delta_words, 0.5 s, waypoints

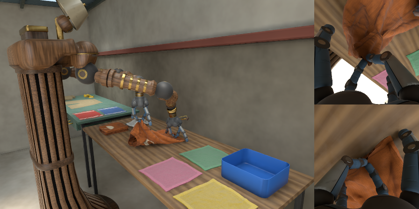R 134 628 1603, 15 98 12, -77 19 -61, 0, tips 0 -10 176, 116 0 177, 0 6 173, -125 0 174. L -134 438 1458, 0 100 0, 79 0 61, 0, tips 0 10 176, 116 0 177, 0 -10 175, -115 0 177. Base. Camera 649, -1 22 98, 100 4 0

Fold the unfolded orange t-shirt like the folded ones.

R left 2 up 36 tipnear 3 tipleft 4t500513491i500500500m500484489r495500496 L right 0 close 1t500485490i500500500m500522484r499500500
